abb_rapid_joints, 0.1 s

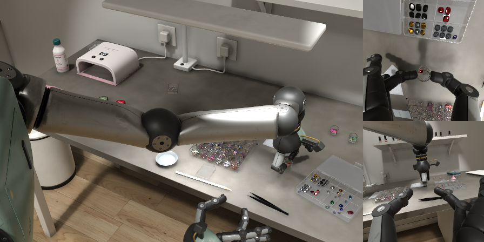R joints 23 23 -83 99 48 -1 119, 528 98 95, 81 56 18, 58 -81 -6, 42, tips 0 -30 145, 23 102 129, 0 29 146, -23 99 132. L joints 61 -5 -2 32 57 -83 -18, 751 256 32, 13 8 -99, -82 -55 -15, 20, tips 0 20 129, 23 -86 142, 0 -18 130, -23 -78 145. Torso joints 654. Camera 283 -529 860, 17 78 -60, 97 -24 -4
T_ROB_R: MoveAbsJ [23.3,22.7,-83.1,98.6,47.5,-1.3,118.7], vmax, fine, tool0;
T_ROB_R: g_MoveTo 41.8;
T_ROB_R: Set_thumb [0.0,-30.5,144.6];
T_ROB_R: Set_index [23.0,102.3,128.9];
T_ROB_R: Set_middle [0.0,29.0,146.5];
T_ROB_R: Set_ring [-23.0,99.3,132.1];
T_ROB_L: MoveAbsJ [60.9,-5.2,-2.0,32.2,56.7,-82.7,-17.5], vmax, fine, tool0;
T_ROB_L: g_MoveTo 20.3;
T_ROB_L: Set_thumb [0.0,20.2,128.7];
T_ROB_L: Set_index [23.0,-85.6,141.9];
T_ROB_L: Set_middle [0.0,-17.7,130.1];
T_ROB_L: Set_ring [-23.0,-78.4,145.0];
Set_torso [653.9];

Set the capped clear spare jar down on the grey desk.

T_ROB_R: Set_thumb [0.0,-30.6,144.5];
T_ROB_R: Set_index [23.0,101.9,129.5];
T_ROB_R: Set_middle [0.0,29.8,146.4];
T_ROB_R: Set_ring [-23.0,103.4,128.0];
T_ROB_L: MoveAbsJ [60.9,-5.2,-2.1,32.3,56.8,-82.8,-17.7], vmax, fine, tool0;
T_ROB_L: g_MoveTo 5.7;
T_ROB_L: Set_thumb [0.0,17.1,127.5];
T_ROB_L: Set_index [23.0,-86.6,140.7];
T_ROB_L: Set_middle [0.0,-13.9,128.6];
T_ROB_L: Set_ring [-23.0,-84.0,141.9];
